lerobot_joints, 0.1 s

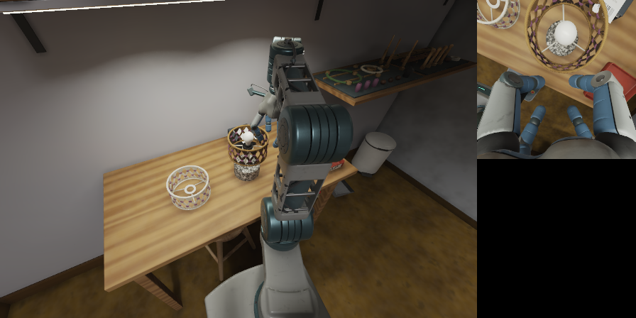R joints 18 -5 -6 96 16 91 69, 493 -139 278, -1 1 -100, -14 -99 -1, 64, tips 0 -41 158, 43 0 157, 0 43 157, -43 0 157. Torso joints 523. Base. Head -18 45. Camera 17 139 698, 67 -22 -71, -31 -95 0
{"j1.pos": 18.4, "j2.pos": -4.6, "j3.pos": -6.2, "j4.pos": 95.5, "j5.pos": 15.6, "j6.pos": 91.3, "j7.pos": 68.7, "grip.pos": 40, "thumb_x.pos": 0.0, "thumb_y.pos": -40.6, "thumb_z.pos": 157.7, "index_x.pos": 42.6, "index_y.pos": 0.0, "index_z.pos": 157.5, "middle_x.pos": 0.0, "middle_y.pos": 42.6, "middle_z.pos": 157.5, "ring_x.pos": -42.6, "ring_y.pos": 0.0, "ring_z.pos": 157.5, "t1.pos": 523.3, "forward.pos": 0.0, "left.pos": 0.0, "turn_left.pos": 0.0, "pan.pos": -17.9, "tilt.pos": 45.0}

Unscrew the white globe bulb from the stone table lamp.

{"j1.pos": 11.4, "j2.pos": 3.4, "j3.pos": -0.1, "j4.pos": 89.4, "j5.pos": 2.7, "j6.pos": 90.9, "j7.pos": 108.2, "grip.pos": 38, "thumb_x.pos": 0.0, "thumb_y.pos": -39.9, "thumb_z.pos": 157.7, "index_x.pos": 40.6, "index_y.pos": 0.0, "index_z.pos": 157.7, "middle_x.pos": 0.0, "middle_y.pos": 40.6, "middle_z.pos": 157.7, "ring_x.pos": -40.6, "ring_y.pos": 0.0, "ring_z.pos": 157.7, "t1.pos": 523.2, "forward.pos": 0.0, "left.pos": 0.0, "turn_left.pos": 0.0, "pan.pos": -17.9, "tilt.pos": 45.0}
